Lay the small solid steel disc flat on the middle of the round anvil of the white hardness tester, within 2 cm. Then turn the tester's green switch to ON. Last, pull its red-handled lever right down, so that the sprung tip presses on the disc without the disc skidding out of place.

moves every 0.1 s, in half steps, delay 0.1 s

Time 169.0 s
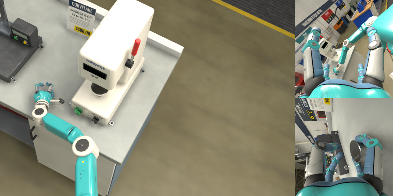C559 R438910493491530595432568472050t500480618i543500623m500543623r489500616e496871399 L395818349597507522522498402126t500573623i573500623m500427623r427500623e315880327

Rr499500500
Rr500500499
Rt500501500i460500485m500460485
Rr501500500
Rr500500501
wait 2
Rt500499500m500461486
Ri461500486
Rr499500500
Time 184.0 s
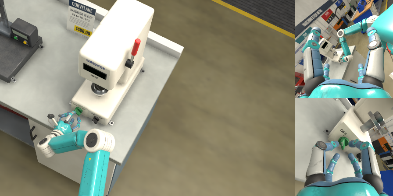C559 R478905453541528587591500458035t500475623i524500623m500524623r475500623e509841395 L395818349597507522522498402126t500573623i573500623m500427623r427500623e315880327

R513506523t500499501i502500501m500501501r498500501
R512506519i501500501r499500501
R506502511t500499501m500503501
hold
hold
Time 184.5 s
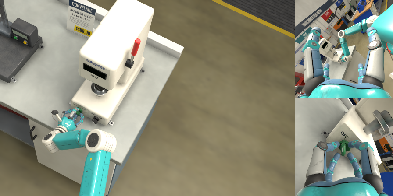C559 R481908459540528587591500459032t500477623i523500623m500522623r477500623e510843395 L395818349597507522522498402126t500573623i573500623m500427623r427500623e315880327

Rt500505500i496500500m500495500r504500500
Rt500506500i495500500r505500500
Rt500506500i495500500r505500500
Rt500506500i495500500m500494500r506500500
Rt500501500i495500500m500495500r506500500
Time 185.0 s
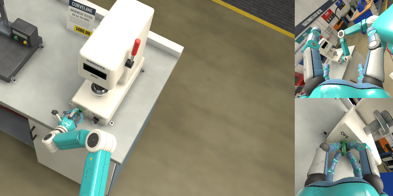C559 R481908459540528587591500459023t500482624i519500623m500518623r481500624e510843395 L395818349597507522522498402126t500573623i573500623m500427623r427500623e315880327

Rt500502499i498500499m500498499r502500499
Rt500507496i493500496m500493496r508500496
Rt500509495i491500495m500491495r510500494
hold
Rt500510496i490500496m500490495r512500494
Rt500511495i488500494m500488494r515500493
Rt500513494i486500492m500485492r517500491
Rt500514492i484500490m500483490r519500489
R501496497501502504500t500517491i480500488m500480488r522500487
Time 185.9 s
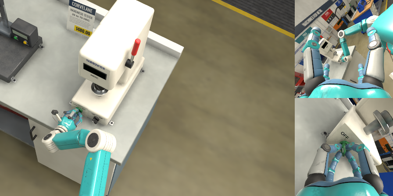C559 R481908459540528587591500459015t500485623i514500622m500513622r484500623e510843396 L395818349597507522522498402126t500573623i573500623m500427623r427500623e315880327

R501496497510508520500
R501496497520512542500
R501496497530520563500t500513492i484500490m500483490r518500489
R501496497539526580500t500511494i487500493m500487492r514500492
R501496497542528589500e524530502
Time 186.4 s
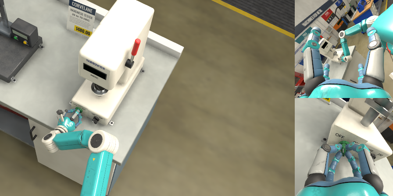C559 R481908459541527587578540451013t500486622i513500621m500513622r485500622e513846396 L395818349597507522522498402126t500573623i573500623m500427623r427500623e315880327

R501496497543528593500t500510495
R501496497543528593500m500486492r513500493
R499498498542528589500i486500492m500484491r513500493
R499498498536524572500m501485491r512500494e507520502
R498496501527520556500i485500491m501484491e497504503
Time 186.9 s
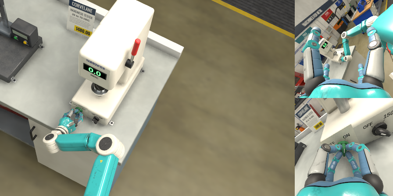C559 R481908458540527588506595468014t500487622i514500622m500514622r486500621e520856396 L395818349597507522522498402126t500573623i573500623m500427623r427500623e315880328

R498496501515512533500t500511494i482500489m501482489r515500492
Rt500512494i480501487m501479487r517500491
Rt500513493i479501486m501478486r517501490
R497496499500500500500i479501486m501478486r517501491
Ri479501486m501478486r517501491
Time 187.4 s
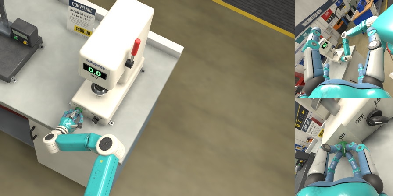C559 R482908458540527587486596477014t500487622i514500622m500515623r487500621e521856396 L395818349597507522522498402126t500573623i573500623m500427623r427500623e315880327

Rt500510495i483501490m501483490r513501493
Rt500503498i494500497m500494497r505500498
Rt500499500i501500500m500501500r499500500
Rt500498500i502500500m500502500r498500500
Rt500497500i503500500m500503500r496500500
R498496501t500496500i503500499m500503499r496500500
hold
Ri502500499r499500500
